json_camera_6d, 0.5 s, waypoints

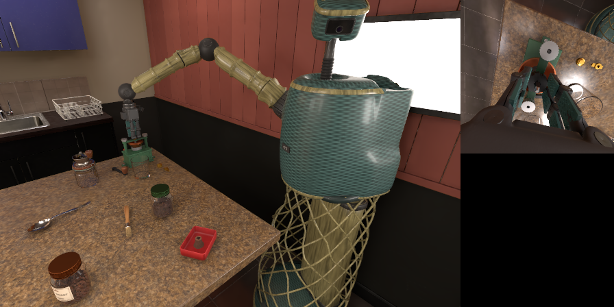R -533 -108 1368, 0 91 41, 69 30 -66, 32. Base. Camera 637, 0 -91 -41
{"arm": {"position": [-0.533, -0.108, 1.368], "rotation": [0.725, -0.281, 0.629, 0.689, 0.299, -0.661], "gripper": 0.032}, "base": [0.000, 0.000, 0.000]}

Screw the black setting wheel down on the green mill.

{"arm": {"position": [-0.533, -0.109, 1.368], "rotation": [0.605, -0.324, 0.727, 0.796, 0.254, -0.549], "gripper": 0.048}, "base": [0.000, 0.000, 0.000]}
